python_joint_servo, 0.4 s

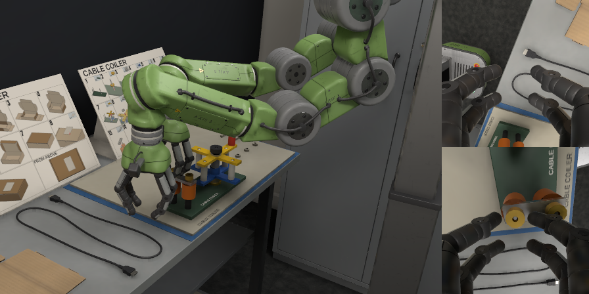R joints -45 32 18 47 140 119 18, 467 195 125, 0 0 -100, -97 23 0, 28, tips 19 -22 146, 18 22 147, -18 21 146, -18 -21 147. L joints 40 -19 68 62 125 142 -83, 382 453 177, 1 -1 -100, 98 22 0, 32, tips 19 24 147, 18 -23 146, -18 -24 147, -18 24 146. Torso joints 838. Base. Camera -95 1259 737, 34 -85 -41, -91 -40 7
right.servo_j([-0.792, 0.559, 0.306, 0.824, 2.439, 2.078, 0.319])
right.gripper.move(0.028)
right.move_thumb(0.019, -0.022, 0.146)
right.move_index(0.018, 0.022, 0.147)
right.move_middle(-0.018, 0.021, 0.146)
right.move_ring(-0.018, -0.021, 0.147)
left.servo_j([0.707, -0.338, 1.180, 1.082, 2.179, 2.483, -1.451])
left.gripper.move(0.032)
left.move_thumb(0.019, 0.024, 0.147)
left.move_index(0.018, -0.023, 0.146)
left.move_middle(-0.018, -0.024, 0.147)
left.move_ring(-0.018, 0.024, 0.146)
torso.move(0.838)
base.move(0.000, 0.000, 0.000)

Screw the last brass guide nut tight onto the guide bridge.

right.servo_j([-0.802, 0.508, 0.369, 0.814, 2.437, 2.081, -0.176])
right.move_middle(-0.018, 0.020, 0.146)
right.move_ring(-0.018, -0.022, 0.147)
left.servo_j([0.706, -0.337, 1.179, 1.081, 2.179, 2.482, -1.451])
left.move_index(0.018, -0.024, 0.146)
left.move_middle(-0.018, -0.025, 0.146)
left.move_ring(-0.018, 0.024, 0.147)
